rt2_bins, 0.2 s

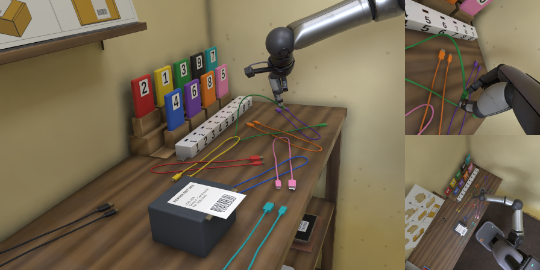R 558 -324 102, -11 -9 -99, 61 -79 0, 5, tips 12 27 104, 13 51 105, 5 38 53, -8 36 47. Base. Camera 92 553 419, 60 -70 -38, -78 -62 -8

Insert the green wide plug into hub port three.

0 140 145 128 143 108 113 255 128 128 128 128 128 128 128 128 128 128 128 128 128 128 128
